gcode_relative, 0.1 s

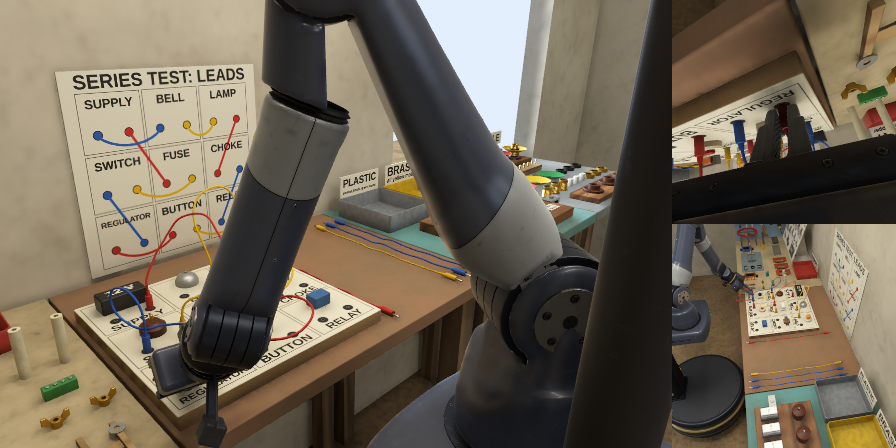R 415 212 44, 70 -11 -70, 18 98 2, 10. Base. Camera -123 463 467, 67 -65 -34, -70 -72 0

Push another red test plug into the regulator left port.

G91 G1 X-0.1 Y0.1 Z-1.0 A0.4 B-0.1 C0.0 S25.4
